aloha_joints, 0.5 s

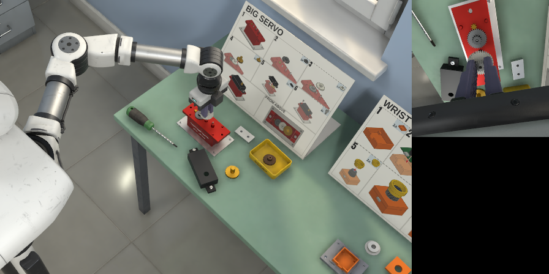R joints -40 95 96 92 86 84 -137, 791 -53 117, 1 0 -100, 100 -8 1, 12. Torso joints 585. Camera 7 -647 1494, 43 33 -84, 66 -75 5
[-0.701, 1.658, 1.669, 1.602, 1.493, 1.463, -2.386, 0.11, 0.585]

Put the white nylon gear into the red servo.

[-0.699, 1.646, 1.685, 1.599, 1.507, 1.450, -2.392, 0.00, 0.585]
